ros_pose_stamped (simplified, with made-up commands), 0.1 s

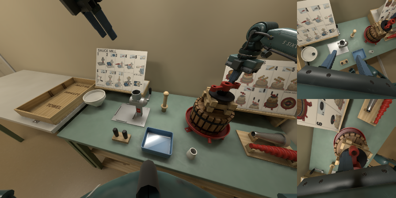R 543 -408 314, -1 0 -100, -94 -33 0, 0. L 502 136 522, 35 -35 -87, -71 -70 0, 60. Base. Head 0 40. Camera 114 0 564, 77 0 -64, 0 -100 0
right_pose: {position: {x: 0.5431, y: -0.4080, z: 0.3140}, orientation: {x: -0.816, y: 0.578, z: 0.004, w: 0.000}}
right_gripper: {position: 0.0000}
left_pose: {position: {x: 0.5019, y: 0.1364, z: 0.5224}, orientation: {x: 0.891, y: -0.373, z: 0.239, w: 0.097}}
left_gripper: {position: 0.0603}
base: {forward: 0.0000, left: 0.0000, turn_left: 0.000}
head: {pan: -0.001, tilt: 0.690}

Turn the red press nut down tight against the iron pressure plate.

right_pose: {position: {x: 0.4937, y: -0.4141, z: 0.3131}, orientation: {x: -0.816, y: 0.578, z: 0.003, w: 0.000}}
left_pose: {position: {x: 0.5023, y: 0.1362, z: 0.5223}, orientation: {x: 0.891, y: -0.373, z: 0.238, w: 0.097}}
base: {forward: 0.0000, left: -0.0001, turn_left: 0.000}
head: {pan: -0.004, tilt: 0.690}
